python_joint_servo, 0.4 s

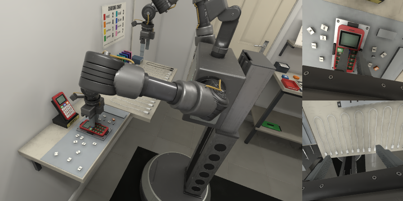R joints 162 12 -147 120 -30 47 -173, 422 -179 277, 0 0 -100, 0 -100 0, 110. L joints 112 29 -125 103 -63 14 -25, 529 252 41, 0 0 -100, -11 -99 0, 20. Torso joints 674. Base. Camera 208 790 645, 10 -80 -59, -97 -22 14
right.servo_j([2.820, 0.207, -2.558, 2.088, -0.515, 0.818, -3.011])
right.gripper.move(0.110)
left.servo_j([1.960, 0.511, -2.179, 1.802, -1.102, 0.238, -0.437])
left.gripper.move(0.020)
torso.move(0.674)
base.move(0.000, 0.000, 0.000)

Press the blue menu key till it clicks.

right.servo_j([2.816, 0.204, -2.558, 2.082, -0.515, 0.819, -3.013])
left.servo_j([1.938, 0.508, -2.182, 1.792, -1.092, 0.224, -0.441])
